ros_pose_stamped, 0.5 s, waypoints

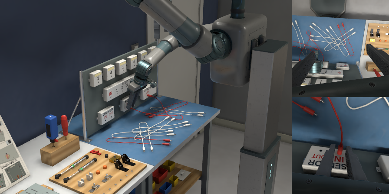R 617 85 984, 36 1 -93, -3 100 0, 26. L 327 213 1469, 0 0 -100, -23 97 0, 128. Base. Camera -655 1761 1909, 53 -76 -38, -82 -57 -1
right_pose: {position: {x: 0.6170, y: 0.0849, z: 0.9836}, orientation: {x: -0.015, y: 0.983, z: 0.004, w: 0.184}}
right_gripper: {position: 0.0263}
left_pose: {position: {x: 0.3274, y: 0.2127, z: 1.4693}, orientation: {x: 0.117, y: -0.993, z: -0.001, w: 0.001}}
left_gripper: {position: 0.1280}
base: {forward: 0.0000, left: 0.0000, turn_left: 0.000}

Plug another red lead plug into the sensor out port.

right_pose: {position: {x: 0.5403, y: 0.0645, z: 1.0223}, orientation: {x: -0.117, y: 0.975, z: 0.024, w: 0.185}}
left_pose: {position: {x: 0.3269, y: 0.2128, z: 1.4694}, orientation: {x: 0.117, y: -0.993, z: -0.001, w: 0.000}}
